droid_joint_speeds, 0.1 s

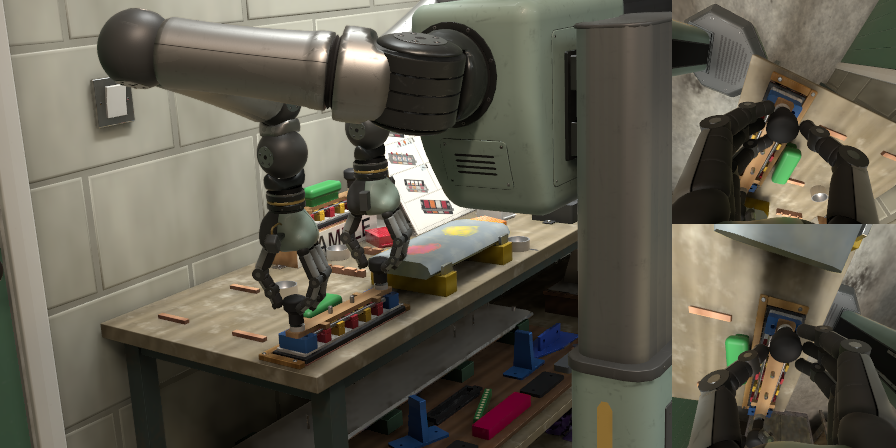R joints 105 27 -116 126 -67 1 -14, 391 -110 100, -2 0 -100, -94 -33 2, 39, tips 0 -27 145, 23 23 146, 0 29 147, -23 20 146. L joints 103 30 -115 128 -68 -3 24, 391 120 98, 1 -1 -100, 94 34 1, 40, tips 0 27 145, 23 -20 145, 0 -30 147, -23 -19 145. Torso joints 788. Base. Camera -567 1221 585, 60 -76 -25, -79 -60 -6

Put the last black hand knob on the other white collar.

[0.07, -0.02, -0.11, 0.05, 0.07, -0.04, -2.13, 0.61, 0.000, 0.000, 0.000, 0.000, 0.000, 0.000, 0.000, -0.022, 0.010, 0.000, 0.000, 0.000, -0.15, -0.01, 0.19, -0.01, -0.22, -0.03, 2.17, 0.61, 0.000, 0.000, 0.000, 0.000, 0.000, 0.000, 0.000, 0.000, 0.000, 0.000, -0.014, 0.002, -0.001, 0.000, 0.000, 0.00]
